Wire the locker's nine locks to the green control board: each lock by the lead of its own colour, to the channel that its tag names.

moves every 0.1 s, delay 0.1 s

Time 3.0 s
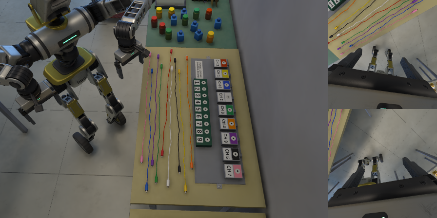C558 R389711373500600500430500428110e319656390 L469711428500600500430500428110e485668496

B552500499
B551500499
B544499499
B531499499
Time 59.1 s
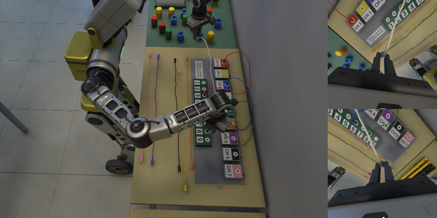C558 R553731365505600505572500431012e482689340 L549730499504600494418500443012e498680555

R535491536507515491500 L522491492492486492500
R535494538507514491500e516497521 L522494491492486492500
R534498541507514490500e517497522 L521498489492486492500
R533500543506515490500 L520501487493486491500
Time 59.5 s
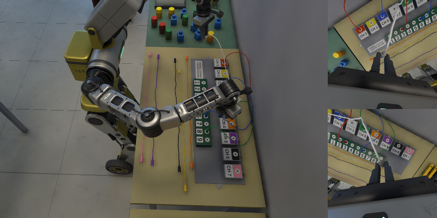C558 R567727378517598512557500418012e491688350 L557727495515598485430500428012e499680555

R531505545505514490500 L517505485494487491500
R529508545505513490500 L515508484494488491500e503499497
R526512546504512490500 L513512483495488491500
R523516546504511490500 L511515481496489491500
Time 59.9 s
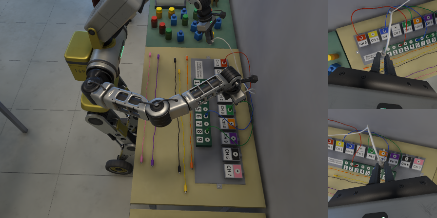C558 R583730400536592514536500407012e498689360 L566729488533592480448500415012e500680554

R520520545503510491500 L507520480496491491500
R516524544503509491500e511507526 L504523479496492491500
R513527543502507491500 L501527478496492492500
R510530542502506492500 L499530477497493492500
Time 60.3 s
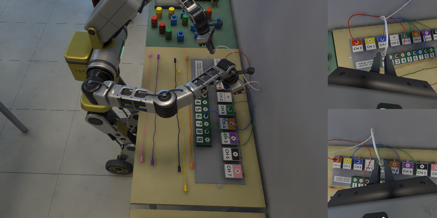C558 R591738417549587511523500403012e504693372 L568737480546586480459500409012e503682551

R507534539502505492500 L496534477497495493500e514509486
R504537536502504492500 L494537477497496493500
R501540532501503493500 L492540478498497493500
R500544528501503494500 L492544480498498494500
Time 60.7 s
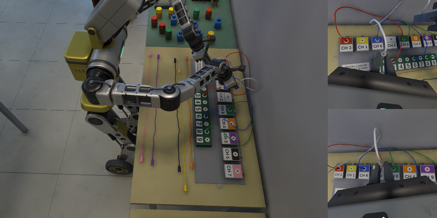C558 R595754436561579509515500401012e508700383 L566754468558579480468500405012e509687544

R499547523501502495500 L492547483498499495500e514529484
R498547517501501496500e500524520 L492547487499499496500
R498539510 L495539492499499497500
R499528504 L498528496
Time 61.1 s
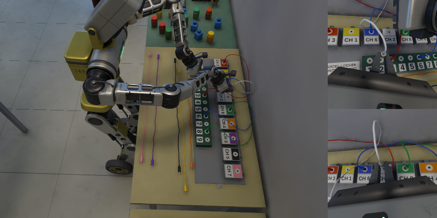C558 R595775445566575508512500401012e508711393 L562775462563575480469500405012e516699537

R499516501 L499515499
hold
hold
hold
hold
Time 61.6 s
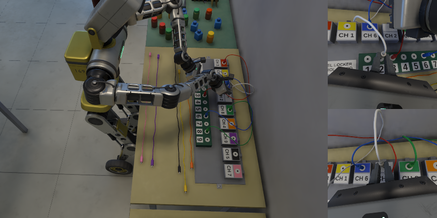C558 R594780446566575508512500401012e508716396 L561780461564574480470500405012e517705535

hold
R500507500 L500507499
R500515500 L500514499
R500516501 L500515500
R500512501 L500512500
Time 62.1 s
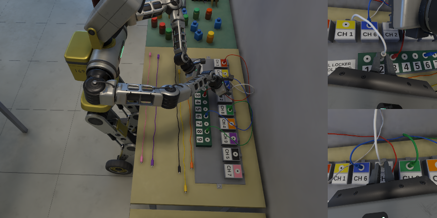C558 R595783446566575508512500401012e508718396 L562783461564574480470500405012e517707535

R500509500 L499510500
R500509499 L500508500
R500510500 L500509500
R499513500 L499511500e501504497
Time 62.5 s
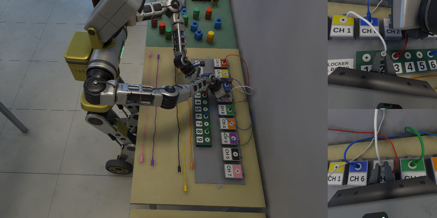C558 R595788446566575508512500401012e507721398 L562788461564574480470500405012e517711534

R498517500 L499515500
R497520500 L498518500
R497517500 L498516501
R497515500 L499515500
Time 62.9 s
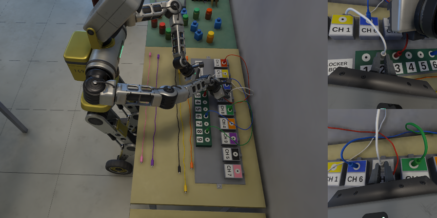C558 R595790446568573508512500401012e506723399 L562789461566572480470500405012e517712533

R498508500 L500508500
R499500500 L500500500
R500498500 L500498500
hold
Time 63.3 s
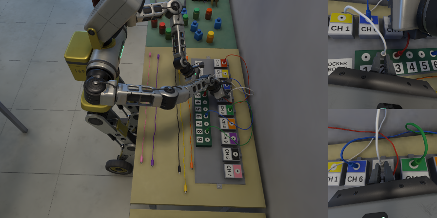C558 R595790446567574508512500401012e507723399 L562790461564574480470500405012e517712533

R499498500500500500500
hold
hold
R499498500500500500511 L500498500500500500511
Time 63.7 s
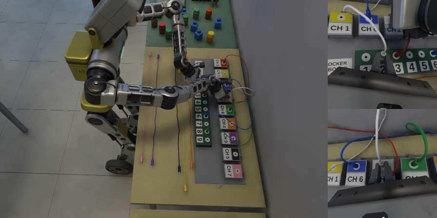C558 R595790446566575508512500401012e506723399 L562790461564574480470500405012e517712533

hold
hold
hold
hold
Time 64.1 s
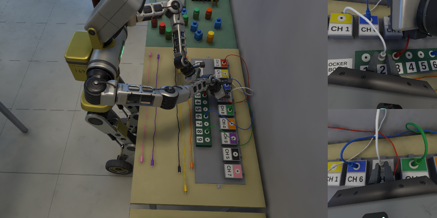C558 R595790446566575508512500401012e506723399 L562789461564574479470500405023e517711533

hold
R499498499 L499499500
R497490498e503489492 L497491502
R492480496499499501500e504479483 L494480504501501500500
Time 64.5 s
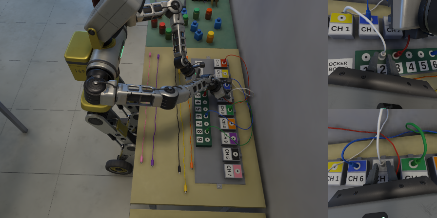C558 R594789446566574508512500401023e507722398 L561789461564574480470500405023e517711533

R487472490495496504500 L490472508505504504500
R483468484491492508500 L488468512510507507500
R480469477489490510500 L488469515512509509500e494457506
R478472472488490510500 L488473519512509510500
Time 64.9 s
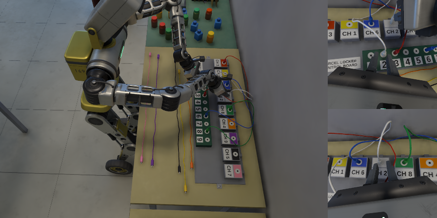C558 R589778442561579507518494402023e508711389 L558778465559579482464505407023e515701538

R478476468488490510500 L489476521512509510500
R477480466488490511507 L490480523513509509507
R476484462488490511500e492478473 L491484525513509509500
R476487459489490511500 L491487526512509509500e490494512
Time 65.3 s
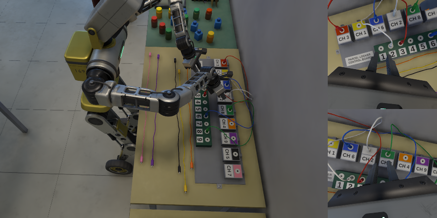C558 R579767429548588500534482408030e506701377 L553767474546588490450516415025e511686541

R476491457488490511500 L492491527512509509500e491499513
R476494456488490511500 L492494527513509509500
R476497456488490511500 L493496527513509509500
R476500455488491511500 L493499528512509510500
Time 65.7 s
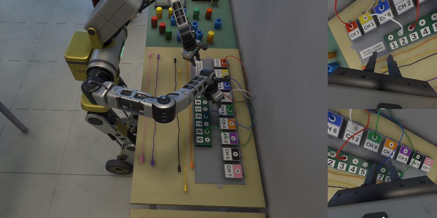C558 R568762411534594491551474418030e501694365 L550762485533594502436524427030e507683546

R477502456488491510500 L493502528512509510500e497503505
R478505457489490510500 L494505527512509509500e499508505
R479508458489490510500 L494508525512509509500e501508502
R479509460488490510500e491497488 L495509525513509508500e502509501
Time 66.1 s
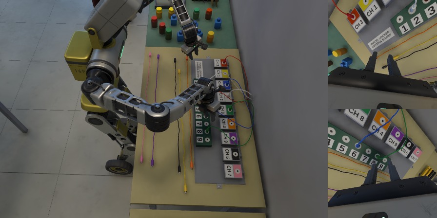C558 R558763394523595481565470430030e496692355 L547763496522596514425526439030e506684549

R480511462488491511500e493498491 L494511524513509509500e503511501
R482513465488491511500e495500493 L495513523512509509500
R483515467488490510500 L496515521512509509500
R484516469488490510500 L496516519512509509500e508511493
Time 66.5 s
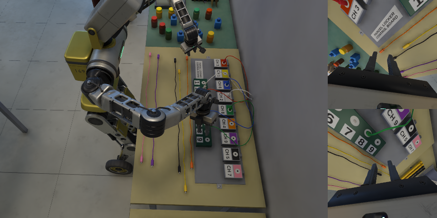C558 R548768376510593465581472448030e492691350 L545768508512594532413526458030e507688549

R485517472488491510500 L496517517512509508500e508516494
R487518475489491510500e501512498 L496518516512509508500e509514490
R489519478489490510500e502517499 L497518513513509509500e510516489
R491519480489490510500e504516502 L498518511513509509500e510519488
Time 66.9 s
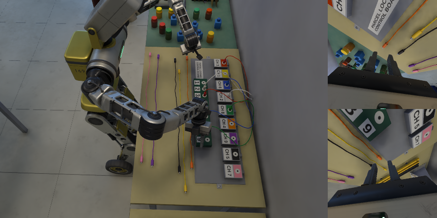C558 R541775363502587450591478465030e491694349 L543776516506588548405520475030e510693546

R493519485488490510500e506517506 L498519509512509509500e510519487
R494518488488491509500e507520507 L499519508512509508500e511514482
R495518491489491509500e508518510 L499518506512509508500
R497517493489491509500e508518512 L499516504512508509500e507507488
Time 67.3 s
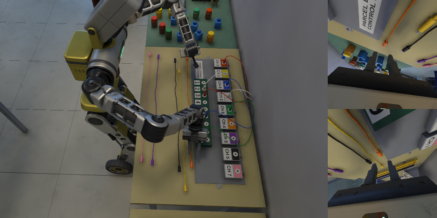C558 R537784356497577436598489482030e494702351 L543784520503577563401511491030e515701539

R499513497491492508500e507517512 L500513502509507507500e509511483
R500509500494494506500e505513509 L500509500507505505500
R499505500497497503500e503508505 L500505500
R499501500e500503500
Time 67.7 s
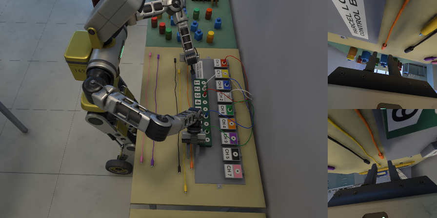C558 R537789354496568427600499494030e497709355 L542789522503568573400501502030e518706531

L500499500500500500500
hold
R500501499500500500491 L500500500500500500491
R500503494 L500503506
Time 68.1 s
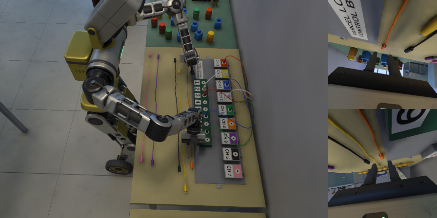C558 R536790354496567426600500495030e497710355 L542790522502567574400500503030e518706531

R500505489 L499505511
R500508488500499500500 L499508512e496507509
R500511490 L499511510e496512508
R500512493e496512497 L500512507e497512506
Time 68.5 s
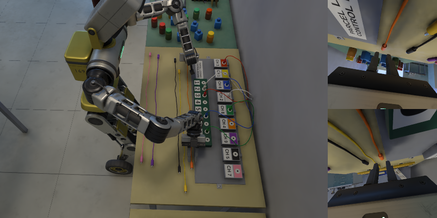C558 R536792351497567426600500496021e496711354 L542792525502567574400500503021e517708533

R500512496e496514497 L500512504
R500510498 L500510502
R500507500 L500508500
R500504501
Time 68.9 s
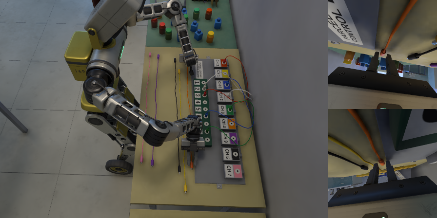C558 R536797348497567426600500496021e494715353 L542797527502567574400500503021e516712535

L500501500
hold
R500502500500499500479 L500500500500500500479
hold
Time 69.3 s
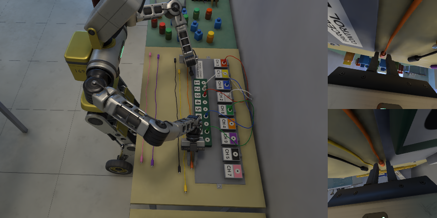C558 R536797348497567425600500496021e495716353 L542798527503567574400500503021e516713534

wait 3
R499502500
hold
hold
R500491501504501500500 L501489499497500500500
R500479502507502500500 L501477497493499500500
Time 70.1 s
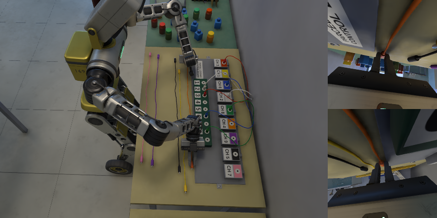C558 R536797349498567426600500497012e495716353 L542797527502567574400500503012e516713534

R503463504511504500500 L502463495489496500500
R505454505514505500500 L503455493486494500500
R508450506515507499500 L505451491485493499500e485471523
R510451506515509499500 L506451490485492499500e485473519
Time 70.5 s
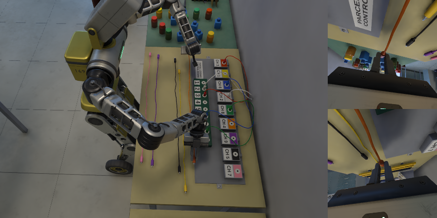C558 R538781350494579439600500490012e490707346 L543780525499580560400500497012e512703544

R513453506515510498500 L508454488485490499500e488479513
R514456506515511498500 L509457487486489498500e489484511
R515460506514512497500 L510460487486488497500e492486507
R517463506513513496500 L510463486487488497500
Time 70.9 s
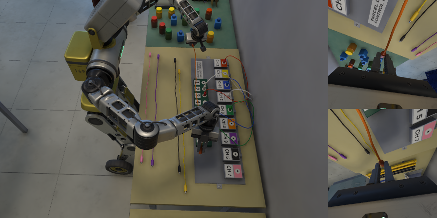C558 R544760353490591460597500475012e486698343 L547760519493591540402501482012e507693551

R518466507512513496500 L511466486488487497500
R519469507512513496500 L512469485488487496500
R519472507511514495500 L512472484488486495500
R519474508510514494500 L512474483489486495500
